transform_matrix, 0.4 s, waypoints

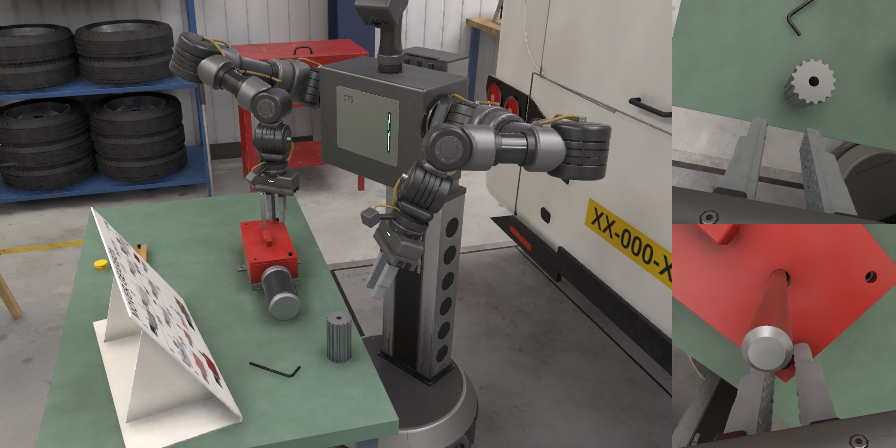R 362 -96 928, 0 0 -100, 43 -90 0, 17. L 523 394 1005, 36 -21 -91, -50 -87 0, 27. Base. Camera 1262 1070 1633, -62 -65 -45, -72 69 -1
right matrix: 0.901 0.434 -0.002 0.362 0.434 -0.901 -0.003 -0.096 -0.003 0.002 -1.000 0.928; gripper: 0.017
left matrix: 0.786 -0.500 0.364 0.523 -0.454 -0.866 -0.210 0.394 0.420 0.000 -0.907 1.005; gripper: 0.027
base: 0.000 0.000 0.000

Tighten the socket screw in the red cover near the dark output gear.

right matrix: 0.733 0.680 0.000 0.362 0.680 -0.733 0.001 -0.096 0.000 -0.001 -1.000 0.927; gripper: 0.001
left matrix: 0.786 -0.500 0.364 0.523 -0.454 -0.866 -0.210 0.394 0.420 0.000 -0.907 1.006
